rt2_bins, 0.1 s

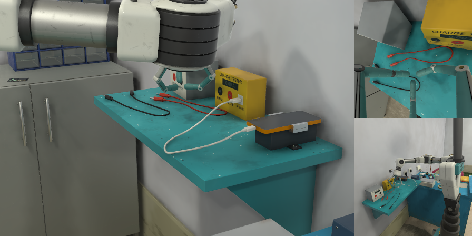R 563 136 49, 7 45 -89, -13 -88 -46, 18, tips 0 -15 168, 14 7 167, -13 8 167. Camera 190 -1012 375, 29 91 -31, 95 -31 -1

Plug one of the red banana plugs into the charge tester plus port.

0 125 131 127 125 129 142 228 128 128 128 128 128 128 128 128 128
